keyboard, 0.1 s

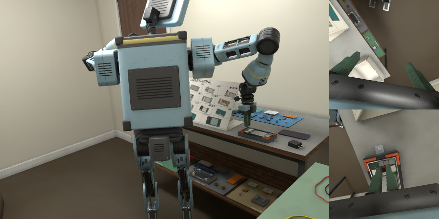R 420 552 1417, 0 100 1, 74 -1 67, 11. L -211 249 1816, 0 100 0, -100 0 4, 110. Base. Camera 613, -2 29 96, 100 9 0

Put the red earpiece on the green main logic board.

R> a2 f2 s1 x3
